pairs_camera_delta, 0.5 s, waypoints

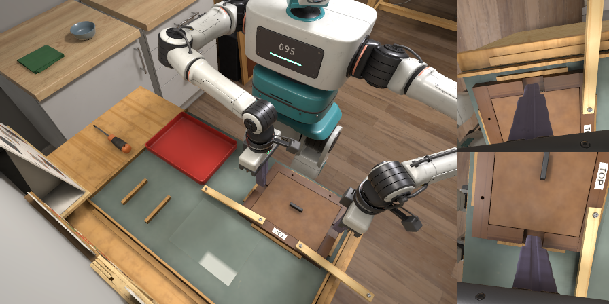R 96 84 847, 10 63 77, -59 66 -46, 0. L 290 196 760, -5 55 84, -59 66 -47, 0. Base. Camera 798, -2 -59 -81

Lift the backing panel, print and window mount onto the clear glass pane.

R: position x=+3 y=+21 z=+25 rotation rx=-0.1 ry=+0.0 rz=+0.0 | L: position x=-3 y=+17 z=+27 rotation rx=-0.1 ry=-0.1 rz=+0.1 grip=+1 | base forward=+0 left=+0 turn_left=+0.0
